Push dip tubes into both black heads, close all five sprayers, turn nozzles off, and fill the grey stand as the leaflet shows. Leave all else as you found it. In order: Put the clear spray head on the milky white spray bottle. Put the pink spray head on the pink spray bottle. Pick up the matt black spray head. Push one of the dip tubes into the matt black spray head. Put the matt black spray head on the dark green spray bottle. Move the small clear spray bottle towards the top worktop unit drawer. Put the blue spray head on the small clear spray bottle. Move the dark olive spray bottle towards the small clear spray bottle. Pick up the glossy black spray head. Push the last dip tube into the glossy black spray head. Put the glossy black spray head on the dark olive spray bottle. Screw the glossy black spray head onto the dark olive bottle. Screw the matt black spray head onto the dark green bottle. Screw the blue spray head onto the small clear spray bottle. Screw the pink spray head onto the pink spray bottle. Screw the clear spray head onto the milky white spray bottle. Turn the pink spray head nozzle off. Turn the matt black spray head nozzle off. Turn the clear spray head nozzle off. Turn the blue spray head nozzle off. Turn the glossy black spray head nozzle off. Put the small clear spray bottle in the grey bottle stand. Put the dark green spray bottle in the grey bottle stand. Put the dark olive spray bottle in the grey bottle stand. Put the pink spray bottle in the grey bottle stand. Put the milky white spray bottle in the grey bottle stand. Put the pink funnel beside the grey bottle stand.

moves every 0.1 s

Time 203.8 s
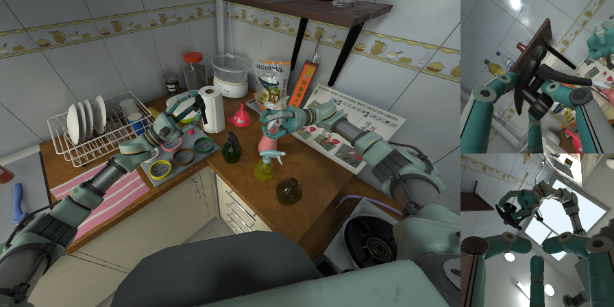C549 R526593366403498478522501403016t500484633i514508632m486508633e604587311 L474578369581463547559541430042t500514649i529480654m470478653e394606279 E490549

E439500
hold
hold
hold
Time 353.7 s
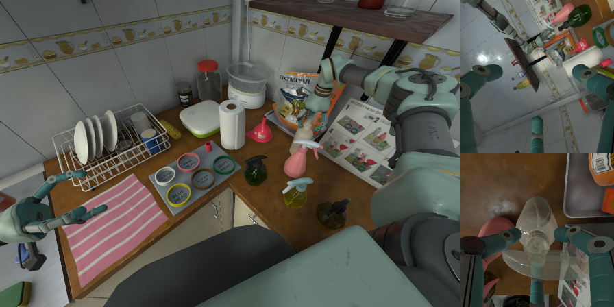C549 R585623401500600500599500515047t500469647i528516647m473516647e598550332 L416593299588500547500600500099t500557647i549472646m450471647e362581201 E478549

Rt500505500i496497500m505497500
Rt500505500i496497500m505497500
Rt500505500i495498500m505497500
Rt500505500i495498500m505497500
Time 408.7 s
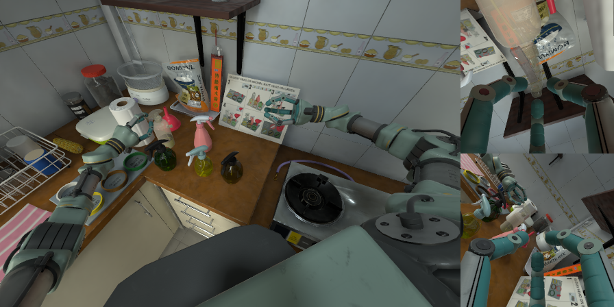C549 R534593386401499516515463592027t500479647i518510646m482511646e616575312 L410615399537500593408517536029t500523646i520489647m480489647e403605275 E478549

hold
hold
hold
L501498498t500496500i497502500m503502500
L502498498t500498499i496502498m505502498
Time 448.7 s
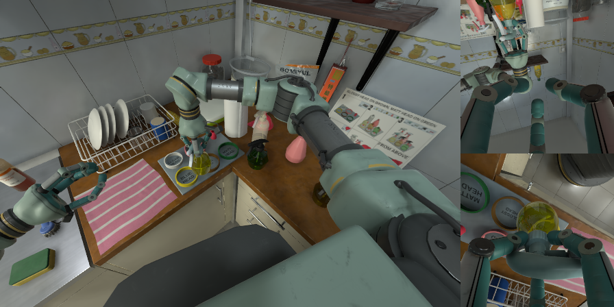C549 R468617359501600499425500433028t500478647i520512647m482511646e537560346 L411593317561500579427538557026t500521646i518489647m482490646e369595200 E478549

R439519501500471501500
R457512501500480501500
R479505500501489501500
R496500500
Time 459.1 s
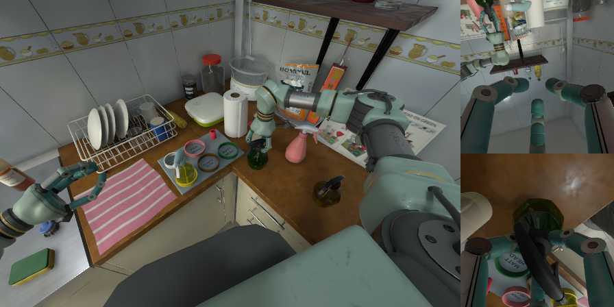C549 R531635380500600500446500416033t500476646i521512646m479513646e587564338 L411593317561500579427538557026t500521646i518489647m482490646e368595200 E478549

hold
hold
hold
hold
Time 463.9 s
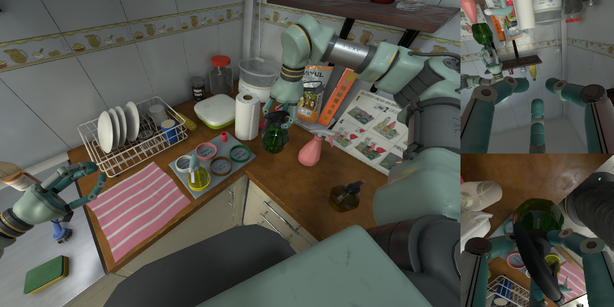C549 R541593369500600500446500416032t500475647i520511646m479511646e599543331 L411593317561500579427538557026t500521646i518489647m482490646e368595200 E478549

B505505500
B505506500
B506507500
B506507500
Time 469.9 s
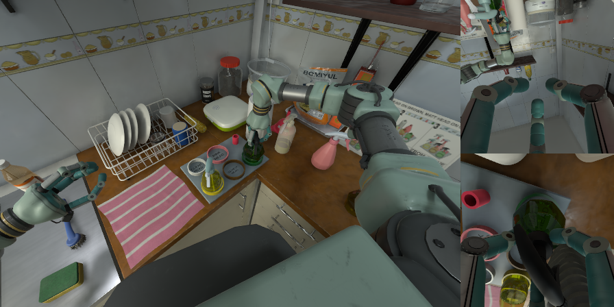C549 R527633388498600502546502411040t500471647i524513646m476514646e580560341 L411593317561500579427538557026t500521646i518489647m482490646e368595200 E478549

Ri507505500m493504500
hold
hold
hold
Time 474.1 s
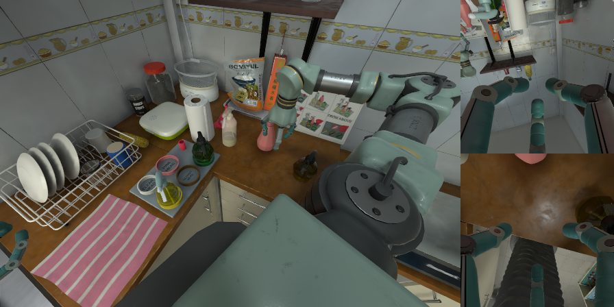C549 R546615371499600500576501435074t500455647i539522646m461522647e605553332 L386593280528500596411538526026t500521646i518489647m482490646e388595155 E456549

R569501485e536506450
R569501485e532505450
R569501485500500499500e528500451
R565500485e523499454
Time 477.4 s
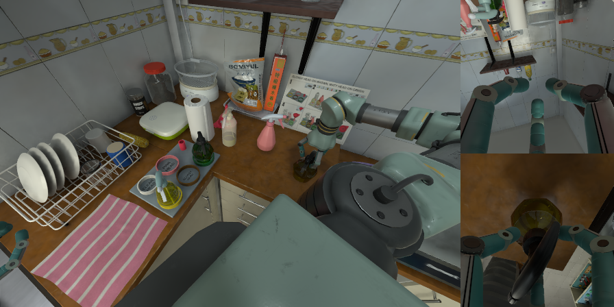C549 R581635363501600500576499434054t500467647i531518646m469518647e620559308 L386593280528500596411538526026t500521646i518489647m482490646e388595155 E456549

Rt500506500i496498500m504497500
Rt500506500i496498500m504497500
Rt500506500i496498500m504498500
Rt500503500i496498500m504498500
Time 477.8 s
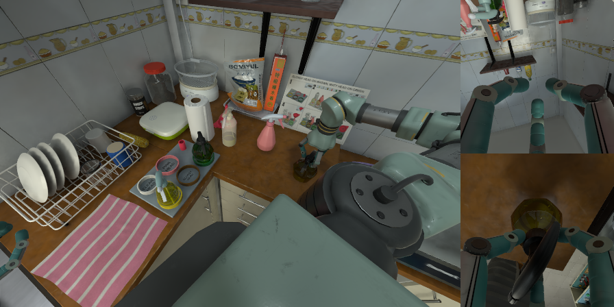C549 R581635363501600500576499434041t500475647i526515646m475514647e620559308 L386593280528500596411538526026t500521646i518489647m482490646e388595155 E456549

Rt500500499i496498500m504498500
R500499499i496498500m504498500
Ri496498500m504498500
Rt500501500i499500500m501500500
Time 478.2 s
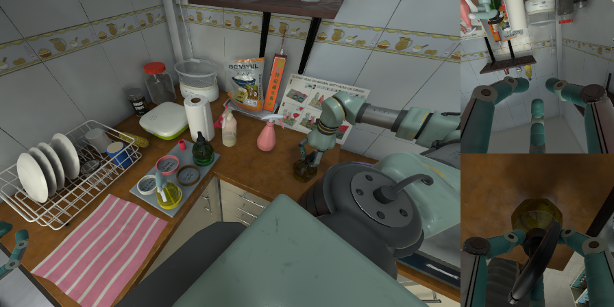C549 R580635363501600500576499434036t500474646i523513647m478513647e620559308 L386593280528500596411538526026t500521646i518489647m482490646e388595155 E456549

Rt500508497i492495496m509495496
Rt500514494i484491492m517491491
Rt500518492i479488489m522488488
hold
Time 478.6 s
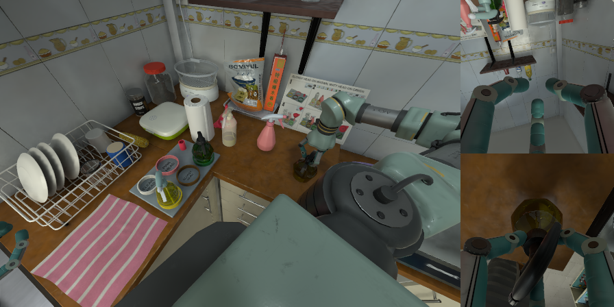C549 R580635363501600500576499434032t500477646i522512646m479512646e619559308 L386593280528500596411538526026t500521646i518489647m482490646e388595155 E456549

hold
hold
hold
hold
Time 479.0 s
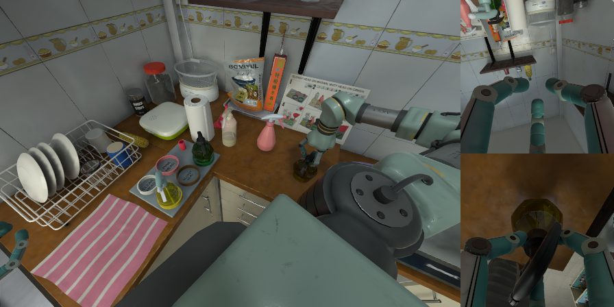C549 R580635363501600500576499434032t500477646i522512646m479512646e619559308 L386593280528500596411538526026t500521646i518489647m482490646e388595155 E456549

R500497498
hold
hold
hold
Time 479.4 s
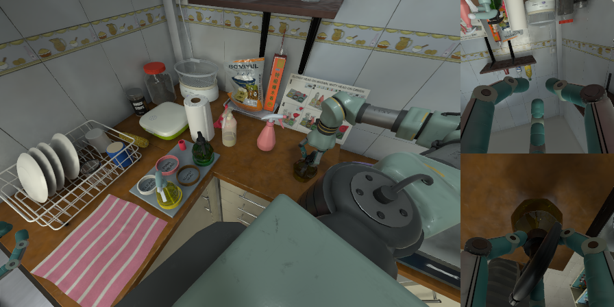C549 R580635363501600500576499434032t500477646i522512646m479512646e619559308 L386593280528500596411538526026t500521646i518489647m482490646e388595155 E456549

hold
hold
hold
R500484499
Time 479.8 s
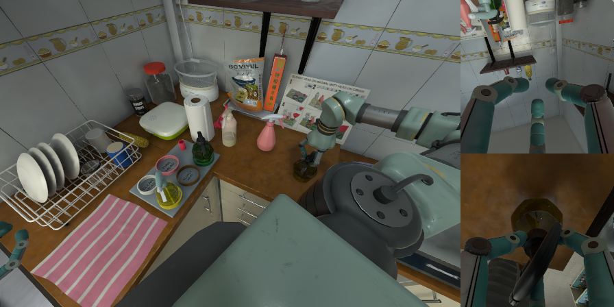C549 R580635363501600500576499434032t500477646i522512646m479512646e619559308 L386593280528500596411538526026t500521646i518489647m482490646e388595155 E456549

R497472498
R487465494
R475467489
R458476484e494499514
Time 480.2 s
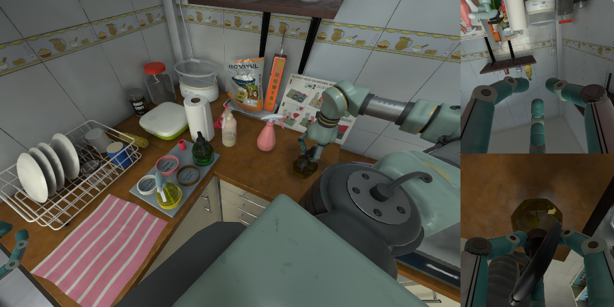C549 R575625362501600500575500434032t500477646i522512646m479512646e620556308 L386593280528500596411538526026t500521646i518489647m482490646e388595155 E456549

R446485480e489504523
R438493477
R437496476
R436496476
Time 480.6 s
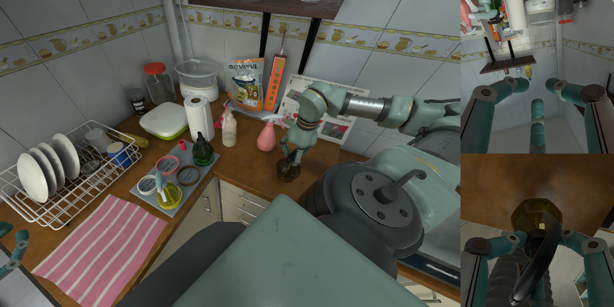C549 R558623356501600500576499434032t500477645i522512646m479512646e615557317 L386593280528500596411538526026t500521646i518489647m482490646e388595155 E456549

R436496475500498501500
R436496475500492501500
R436496475499485501500t500515494i479489489
R436496478499481500500
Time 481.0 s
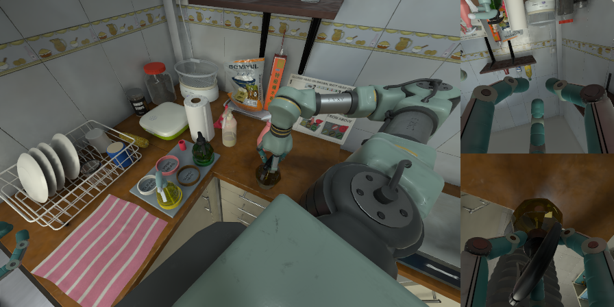C549 R533622347501600500582499443032t500477646i522512646m479512646e604554333 L386593280528500596411538526026t500521646i518489647m482490646e388595155 E456549

R435496482500479500500
R434497488500478500500
R433497494500478501500e427488547 Le499500501
R433497502500478501500
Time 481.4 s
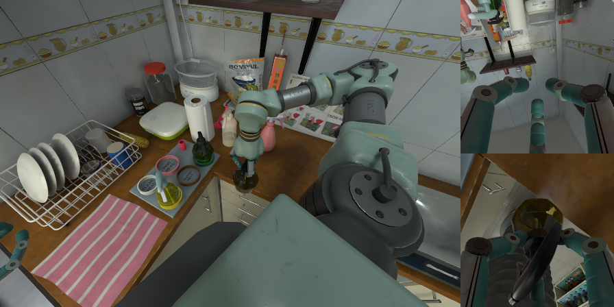C549 R511622343501600500594499465032t500477646i521512646m479512646e582551351 L386593280528500596411538526026t500521646i518489647m482490646e388595155 E456549

R434497509500478501500
R435497515500478501500
R435498518500478501500
R436498520500478500500
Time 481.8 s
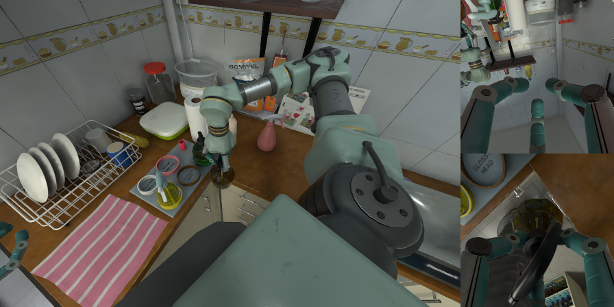C549 R489622349501600500600499490032t500477646i521513646m479512646e559548361 L386593280528500596411538526026t500521646i518489647m482490646e389595155 E456549

R436498521500478500500
R436498522500478500500
R436497521500479501500
R436497521500479501500
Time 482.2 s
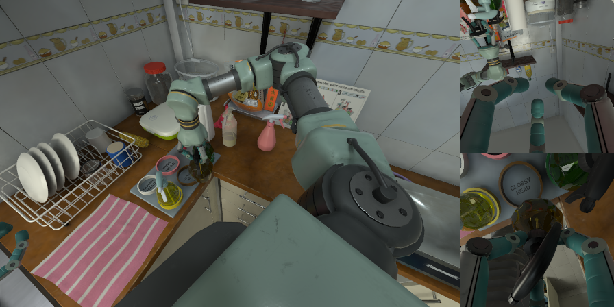C549 R467622356502600500599498516032t500477646i521513646m479512646e537546363 L386593279528500596411538526026t500521646i518489647m482490646e389595155 E456549

R440497520500480501500
R458497514501485501500
R479498507
hold
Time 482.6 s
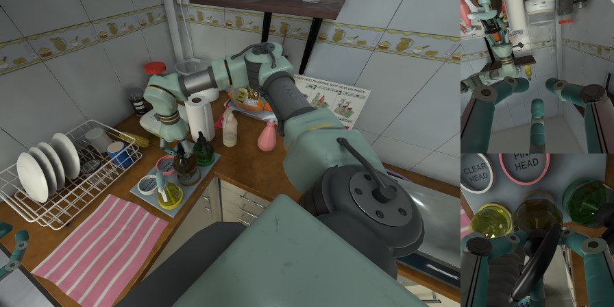C549 R454622361501600500595499531032t500477646i521513646m479512646e523546362 L387593279528500596411538526026t500521646i518489647m482490646e390595154 E456549

hold
hold
hold
hold
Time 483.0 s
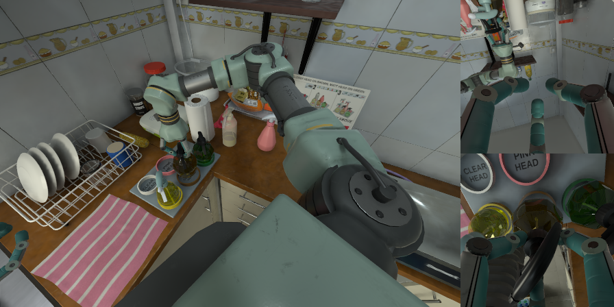C549 R453622361501600500595499532032t500477646i521513646m479512646e522546362 L386593279528500596411538526026t500521646i518489647m482490646e389595155 E456549

hold
R501498500
R502499500
hold
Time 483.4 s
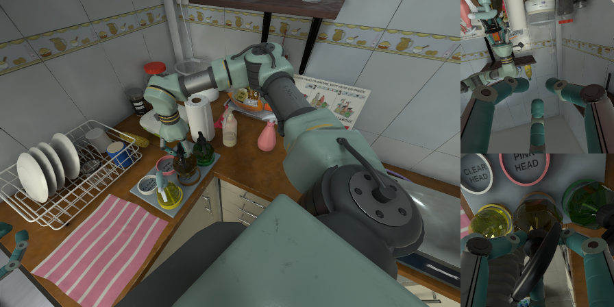C549 R454622361501600500595499532032t500477646i521513646m479512646e522546362 L387593279528500596411538526026t500521646i518489647m482490646e389595155 E456549

hold
hold
hold
R501505500500499500500
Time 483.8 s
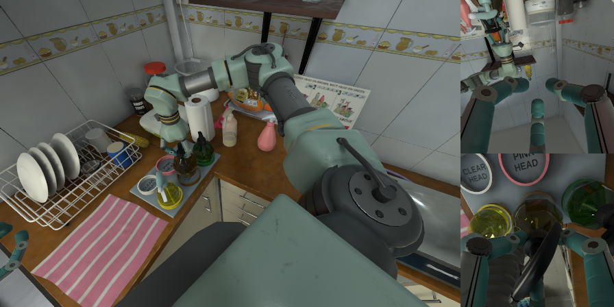C549 R454622361501600500595499532032t500477646i521513646m479512646e522546362 L387593279528500596411538526026t500521646i518489647m482490646e389595155 E456549

R502511500
R502515499
R502514499
R501512499
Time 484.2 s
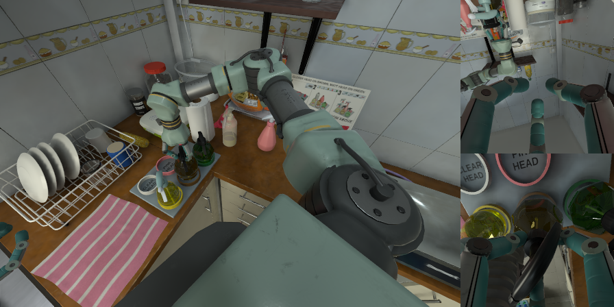C549 R454628361501600500595499532032t500477646i521513646m479512646e522549362 L386593279528500596411538526026t500521646i518489647m482490646e389595155 E456549

R501512499
R501511499
R502510499
R502507500
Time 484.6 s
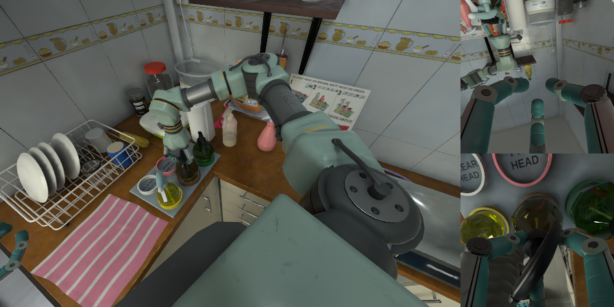C549 R454632361501600500595499532032t500477646i521513646m479512646e521552362 L387593279528500596411538526026t500521646i518489647m482490646e389595155 E456549

hold
hold
hold
hold
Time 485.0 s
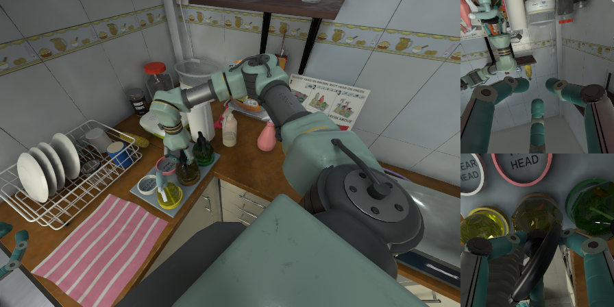C549 R454632362501600500595499532032t500477646i521513646m479512646e521552363 L386593280528500596411538526026t500521646i518489647m482490646e389595155 E456549

R501501500t500511495i484492492m517492492
Rt500504499i494497498m506497498
Rt500499500i501500500m499500500
Rt500498500i502501500m498501500
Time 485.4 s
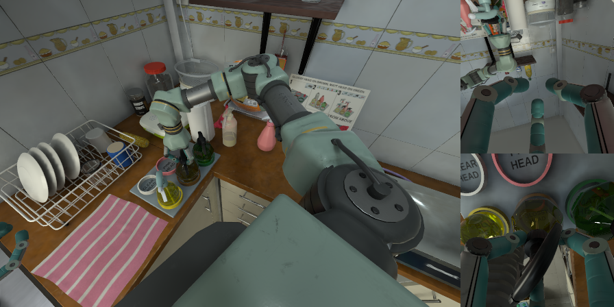C549 R454632361501600500595499532035t500476646i523514646m478513646e521552363 L386593280528500596411538526026t500521646i518489647m482490646e389595155 E456549

Rt500497500i503501500m498501500
Rt500496500i503502500m497502500
Rt500489500i509505500m491505500
Ri507504500
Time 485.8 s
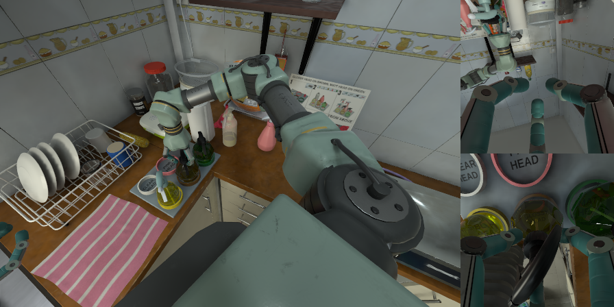C549 R454633361501600500595499532049t500468646i528517646m472516646e521553362 L386593279528500596411538526026t500521646i518489647m482490646e389595155 E456549

hold
Rt500497501i502501501
hold
hold
R503484500t500492500i507504500m493504500
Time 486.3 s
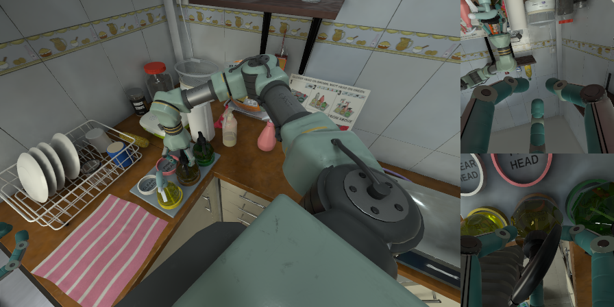C549 R454633361501600500595499532058t500463647i532519647m468518646e521553362 L386593279528500596411538526026t500521646i518489647m482490646e389595155 E456549

R505469501
R505455501
R506452501
R516457507
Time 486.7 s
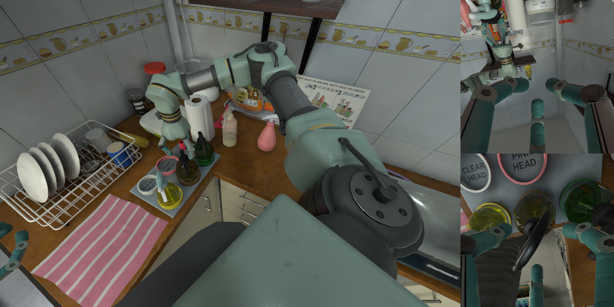C549 R455619362501600501595499532073t500455647i538522647m461522646e523545363 L386593279528500596411538526026t500521646i518489647m482490646e389595155 E456549

R530466516
R546479525499500500500
R556488530
R561493533
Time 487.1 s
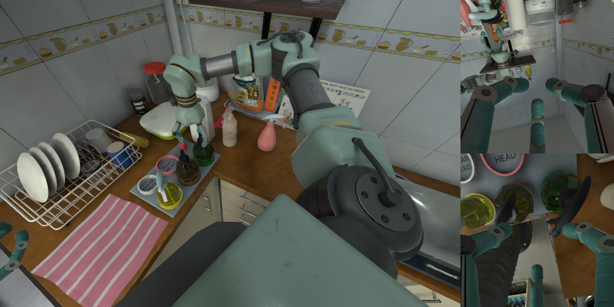C549 R470612370501600500595500532074t500455647i538523647m461522646e537540363 L386593279528500596411538526026t500521646i518489647m482490646e389595155 E456549

R563495534
R562495534
R562496533e548498491
R561495533
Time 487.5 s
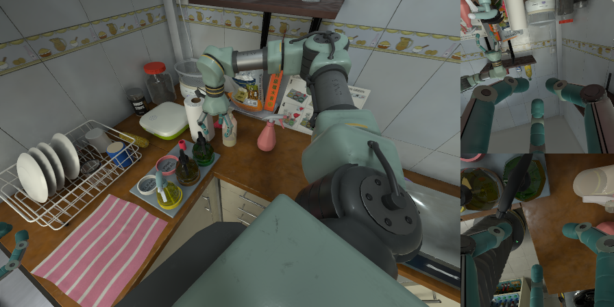C549 R490611382500600500595500532074t500455647i538523647m461522646e555540361 L386593279528500596411538526026t500521646i518489647m482490646e389595155 E456549

R561495533
R561495533
R562495533
R562495533
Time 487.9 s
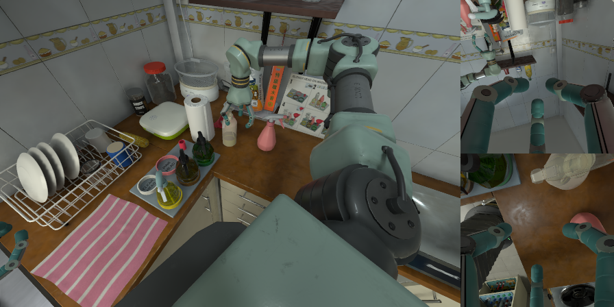C549 R511609393500600500595500533074t500455647i538523647m461522646e569541357 L386593279528500596411538526026t500521646i518489647m482490646e388595155 E456549

R562496533
R561495533
R561495533
R561495533
